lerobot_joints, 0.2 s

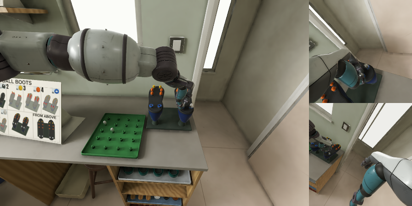R joints 105 82 -17 124 -84 109 -142, 469 -432 469, 0 0 -100, 100 0 0, 119, tips 21 -14 152, 30 130 154, 6 130 155. L joints 136 30 -102 111 68 -53 52, 711 -101 173, 6 -3 -100, -76 64 -6, 1, tips 25 -42 153, 29 -73 155, 9 -54 82. Torso joints 368. Base. Head 3 36. Camera 243 6 513, 81 4 -59, 5 -100 0
{"right_j1.pos": 105.4, "right_j2.pos": 82.3, "right_j3.pos": -17.5, "right_j4.pos": 124.0, "right_j5.pos": -84.4, "right_j6.pos": 109.4, "right_j7.pos": -141.6, "right_grip.pos": 100, "right_thumb_x.pos": 21.3, "right_thumb_y.pos": -13.6, "right_thumb_z.pos": 151.9, "right_index_x.pos": 29.9, "right_index_y.pos": 129.6, "right_index_z.pos": 153.6, "right_middle_x.pos": 5.7, "right_middle_y.pos": 130.3, "right_middle_z.pos": 154.5, "left_j1.pos": 136.2, "left_j2.pos": 29.5, "left_j3.pos": -102.1, "left_j4.pos": 110.7, "left_j5.pos": 68.2, "left_j6.pos": -52.6, "left_j7.pos": 51.7, "left_grip.pos": 1, "left_thumb_x.pos": 24.6, "left_thumb_y.pos": -42.3, "left_thumb_z.pos": 153.1, "left_index_x.pos": 29.0, "left_index_y.pos": -73.3, "left_index_z.pos": 154.9, "left_middle_x.pos": 8.8, "left_middle_y.pos": -54.3, "left_middle_z.pos": 82.0, "t1.pos": 368.0, "forward.pos": 0.0, "left.pos": 0.0, "turn_left.pos": 0.0, "pan.pos": 3.0, "tilt.pos": 36.0}

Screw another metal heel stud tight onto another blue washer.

{"right_j1.pos": 105.6, "right_j2.pos": 82.1, "right_j3.pos": -17.4, "right_j4.pos": 123.8, "right_j5.pos": -84.4, "right_j6.pos": 109.6, "right_j7.pos": -141.7, "right_grip.pos": 100, "right_thumb_x.pos": 21.2, "right_thumb_y.pos": -13.5, "right_thumb_z.pos": 151.9, "right_index_x.pos": 30.0, "right_index_y.pos": 129.5, "right_index_z.pos": 153.6, "right_middle_x.pos": 5.7, "right_middle_y.pos": 130.2, "right_middle_z.pos": 154.5, "left_j1.pos": 135.7, "left_j2.pos": 30.9, "left_j3.pos": -102.1, "left_j4.pos": 108.4, "left_j5.pos": 77.6, "left_j6.pos": -45.1, "left_j7.pos": 33.8, "left_grip.pos": 0, "left_thumb_x.pos": 25.3, "left_thumb_y.pos": -71.1, "left_thumb_z.pos": 141.9, "left_index_x.pos": 28.9, "left_index_y.pos": -46.4, "left_index_z.pos": 142.8, "left_middle_x.pos": 8.8, "left_middle_y.pos": -54.1, "left_middle_z.pos": 80.0, "t1.pos": 367.1, "forward.pos": -0.1, "left.pos": -0.1, "turn_left.pos": 0.0, "pan.pos": 3.0, "tilt.pos": 36.0}
